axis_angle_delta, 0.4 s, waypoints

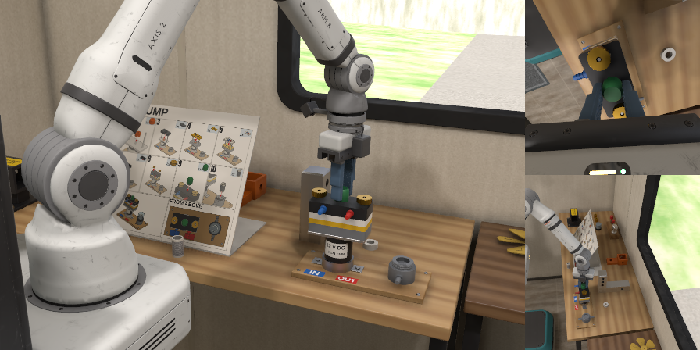R 510 -227 169, 0 0 -100, 97 -22 -1, 26. Base. Camera -508 -542 566, 85 40 -33, 43 -90 1

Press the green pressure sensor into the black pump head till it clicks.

position: 0.0 0.0 -0.4; rotation: -0.14 -0.99 0.00 0.5; gripper: 1.6
base: 0.0 0.0 0.0
